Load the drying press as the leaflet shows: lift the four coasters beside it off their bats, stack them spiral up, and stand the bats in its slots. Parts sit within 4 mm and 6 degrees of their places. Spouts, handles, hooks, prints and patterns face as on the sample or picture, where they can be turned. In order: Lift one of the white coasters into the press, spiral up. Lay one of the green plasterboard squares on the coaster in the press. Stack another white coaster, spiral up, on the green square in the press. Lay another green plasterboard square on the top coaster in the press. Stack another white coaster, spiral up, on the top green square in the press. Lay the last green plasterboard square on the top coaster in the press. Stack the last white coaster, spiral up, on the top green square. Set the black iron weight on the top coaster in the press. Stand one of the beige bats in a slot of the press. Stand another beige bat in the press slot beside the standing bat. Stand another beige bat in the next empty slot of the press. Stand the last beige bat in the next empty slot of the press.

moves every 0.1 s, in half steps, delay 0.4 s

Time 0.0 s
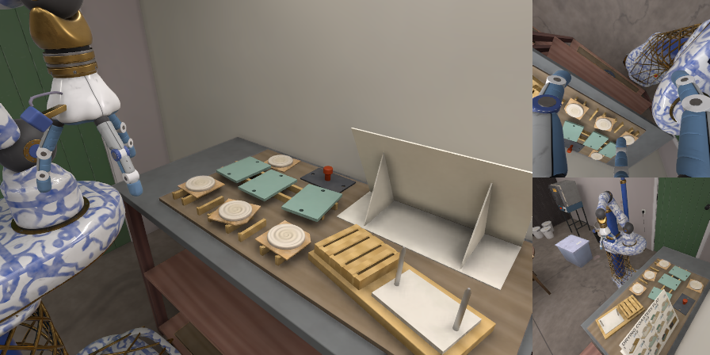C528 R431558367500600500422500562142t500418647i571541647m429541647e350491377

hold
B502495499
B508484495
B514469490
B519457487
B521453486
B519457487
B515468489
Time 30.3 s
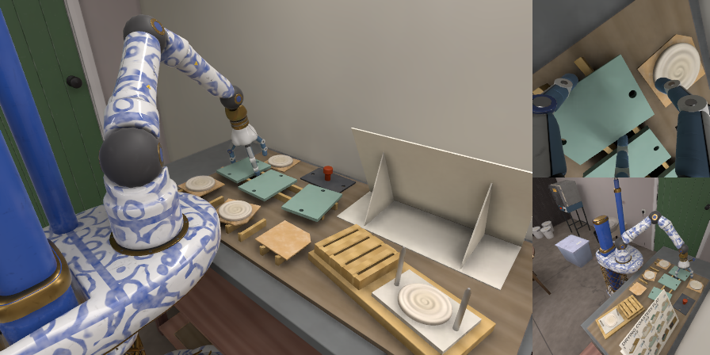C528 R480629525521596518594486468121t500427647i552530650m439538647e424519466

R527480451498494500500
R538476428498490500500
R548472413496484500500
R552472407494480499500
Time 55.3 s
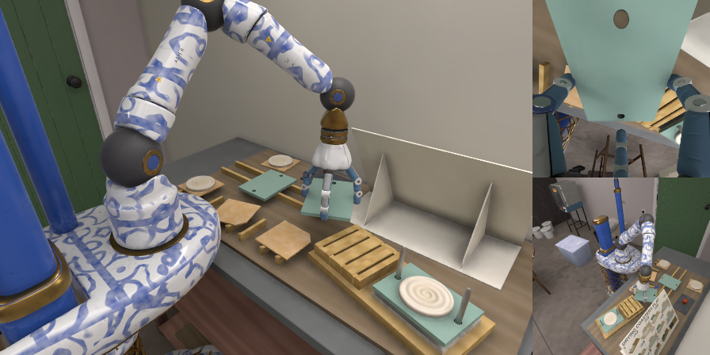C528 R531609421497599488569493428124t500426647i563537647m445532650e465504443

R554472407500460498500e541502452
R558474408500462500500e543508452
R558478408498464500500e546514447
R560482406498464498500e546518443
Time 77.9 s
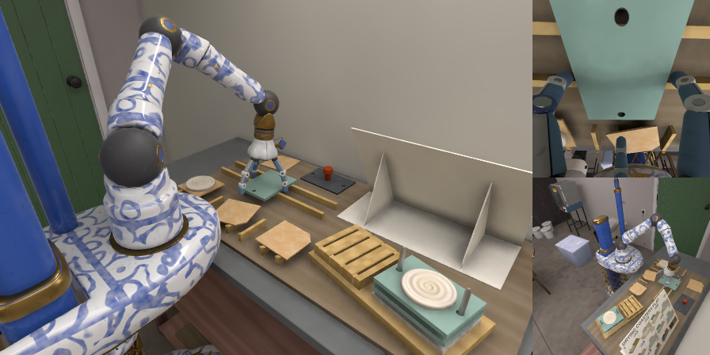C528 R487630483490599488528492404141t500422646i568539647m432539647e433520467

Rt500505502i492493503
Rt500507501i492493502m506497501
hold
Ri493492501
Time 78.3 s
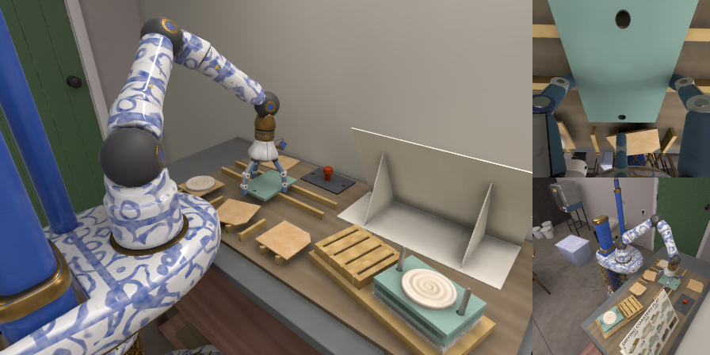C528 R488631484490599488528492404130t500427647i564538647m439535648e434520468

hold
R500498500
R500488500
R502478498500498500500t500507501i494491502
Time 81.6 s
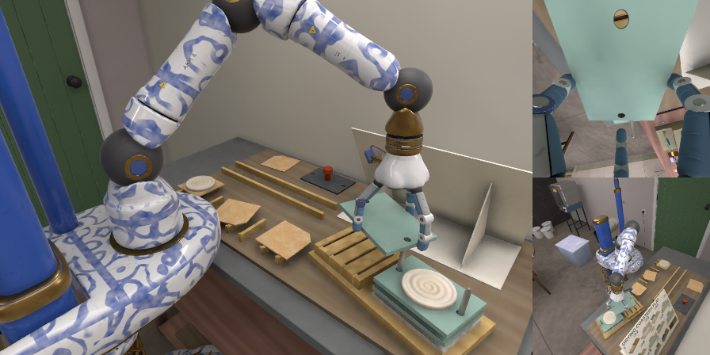C528 R554598381504599487599494484123t500427647i563536647m446531649e484502418

R524518462500492498500
R514520481
R505522492
R500514498
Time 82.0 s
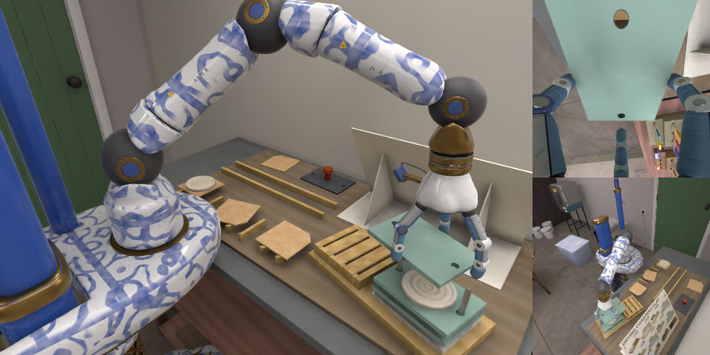C528 R567598361506599488600494501123t500427647i563536647m446531649e495510406

hold
hold
hold
hold
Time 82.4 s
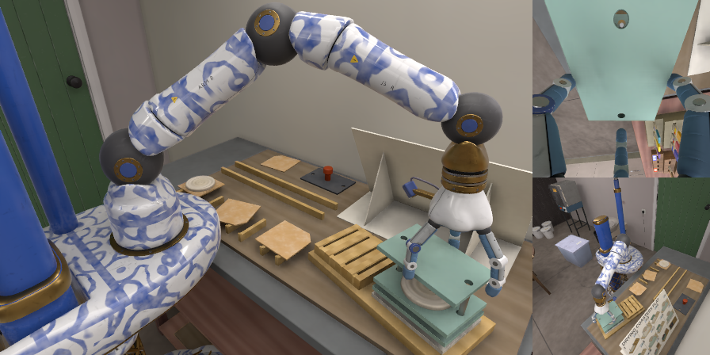C528 R570603357507599488600493504123t500427647i563536647m446531649e498514402

R502500498494500497500
R504502498490502495500
R502510498492502495500
R500518500
R500524500
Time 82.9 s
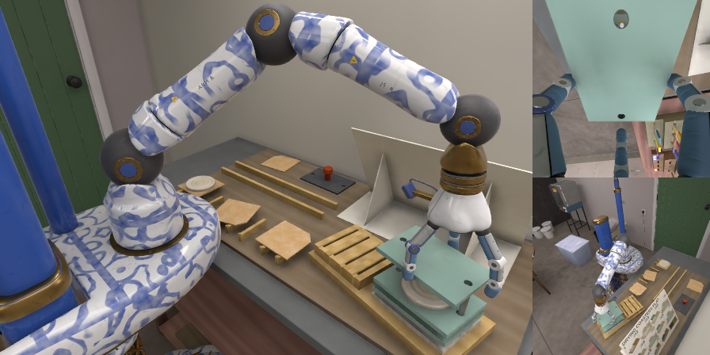C528 R570603357507599488600493504123t500427647i563536647m446531649e498514402

R500528500
R500534500
R500540500t499505502i495493502
R500534500t500502501i498498501
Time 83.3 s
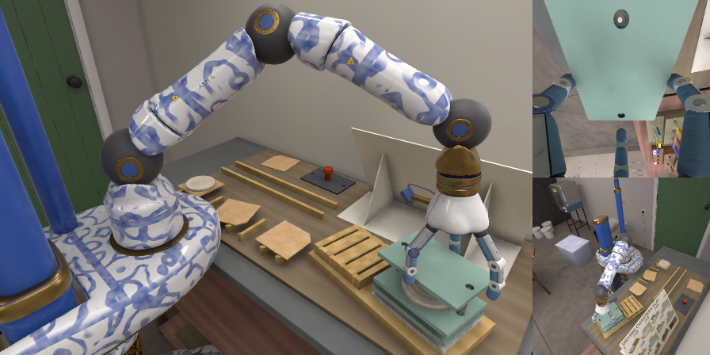C528 R571604357510598483599490503123t500427647i563536647m446531649e498515404

R500524500t500499500i501500500m499500500
R498510500i501501500m499501500
Rt500498499i501501500m498501500
Rt500498499i502501500m497502500
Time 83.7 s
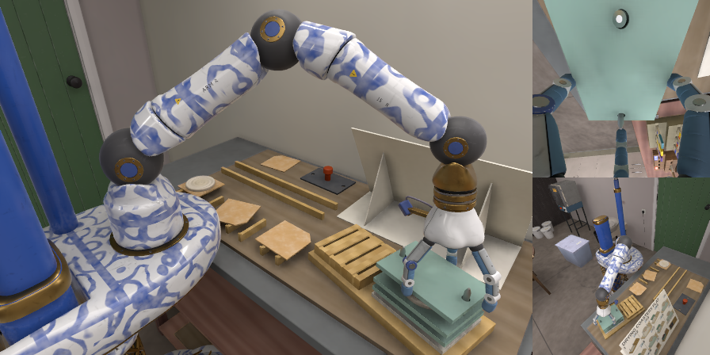C528 R571612357510598483599490503123t500426647i564536647m446531649e500517404

Rt500494500i505502500m493504500
Rm490506499
Rt500497500i502501500m490505498
R500498500t500501500i499500500m493504498
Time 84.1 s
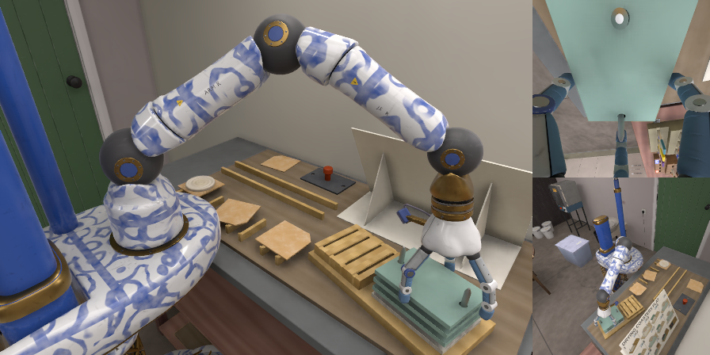C528 R570615357510598483599490503126t500425646i565538647m446532649e501519403

R498486500500498500500t500499500i501500500m494503498
R496474500i501501500
R493466505500498500500
R489466513t500505500i497499500m501499499
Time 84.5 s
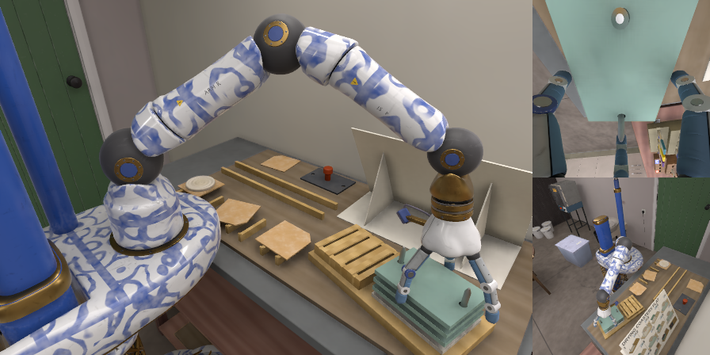C528 R570615357510598483599490503141t500419646i570540647m436537649e501519403

R475462529500496502500t500511501i492495500m507496500
R459462546502492502500t500513500i490494500m510494500e458456534
R443470566502488502500t500510500i491494500m510495500
R431480579502488502500t500507500i491495500m509495500
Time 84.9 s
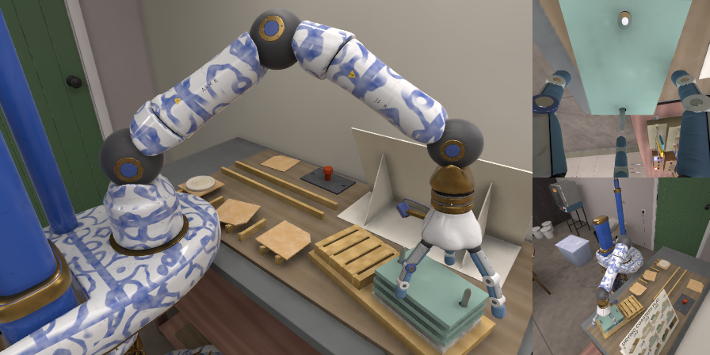C528 R570611357510598483599490505142t500418646i571541647m431540647e499516404

R427490585500486502500t500504500i491495500m509495500
R424496586500484504500t500504500i491495500m509495500
R424502588502482504500t500505500i497498500m503498500
R424504588502482504500t500507500i497498500m503498500
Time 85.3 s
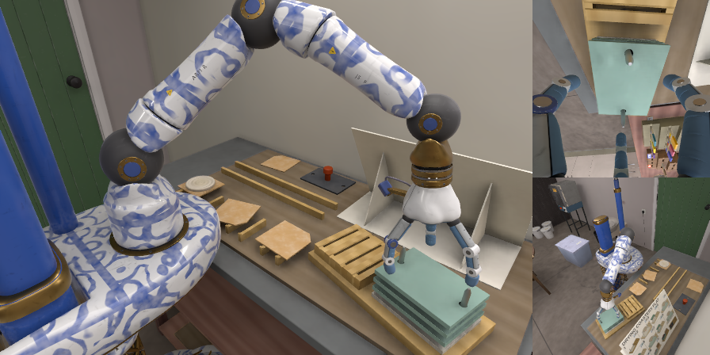C528 R562604366511598485599491510121t500432647i560535647m440534647e491507410

R422506586502480504500t500499500
R422508586502480504500t500501500i493496500m507496500
R424510586502478504500t500501500i498499500m502499500e442478516
R424512586502478504500t500505500
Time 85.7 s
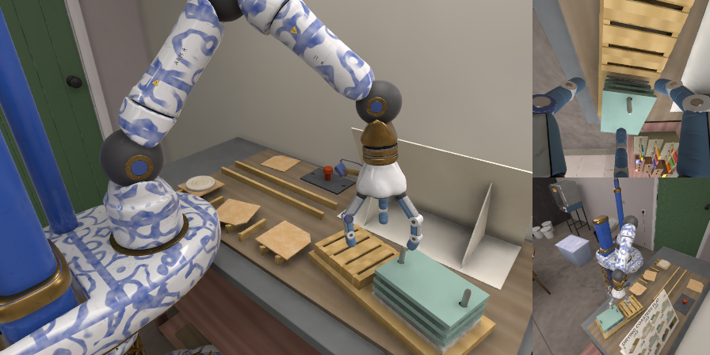C528 R548603382511598486598491519104t500437647i551530647m450529647e476496417

R424514588502478504500i497498500m502499500
R424514586502478504500t500506499i492495499m507496499
R424514586502478504500t500500499i500500499m500500499
R424514586502478504500t500500499i504502500m496502500
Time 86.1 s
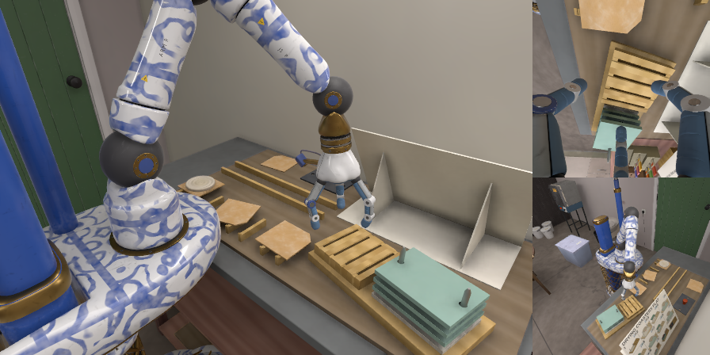C528 R530605403512599489593493535095t500440647i547527647m454527647e462490420

R424516586502478502500t500499500m495503500
R424516586504478502500
R424518586504478502500
R427518585502478502500
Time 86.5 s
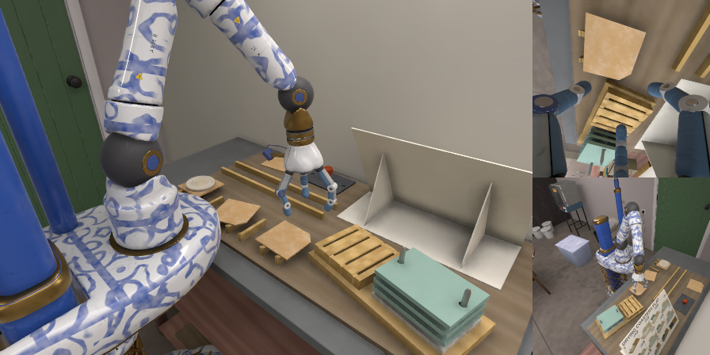C528 R514608421511599491587495550085t500446646i543524646m457525646e452487422

R425518584502478502500
R424518586502478502500
R424520586504480502500e468512537
R426522587504480502500
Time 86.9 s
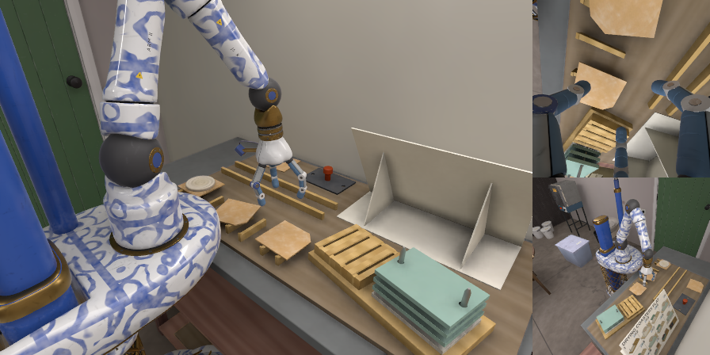C528 R499611440511599494577495563094t500445646i548527647m452527646e445486424

R426522587502482502500
R426522587502482502500
R424522586502484500500
R427524585502486500500
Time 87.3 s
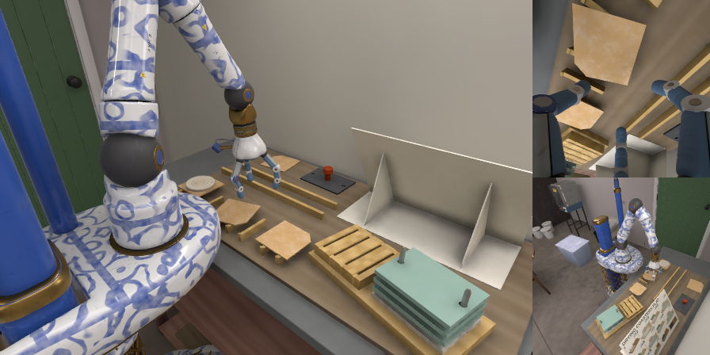C528 R483616458511599497567495574094t500445646i548527647m452528646e438488431

R431524579502486500500
R440524570502488502500
R456518552502492502500
R472510533
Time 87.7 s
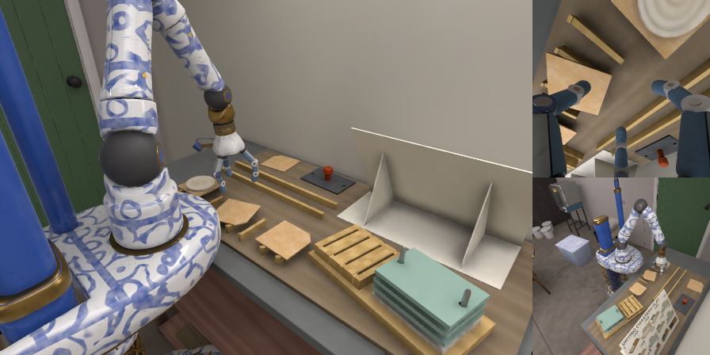C528 R469620474511599498558495581094t500445646i548527647m452528646e431492440

R488504515
hold
R500500500502500500500
hold
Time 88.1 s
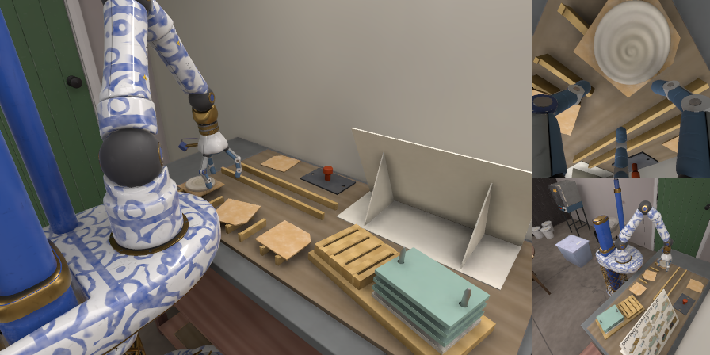C528 R454625491511599500550495587094t500445646i548527647m452528646e424498448

hold
R502508500500498500500
R500516502
R492516503
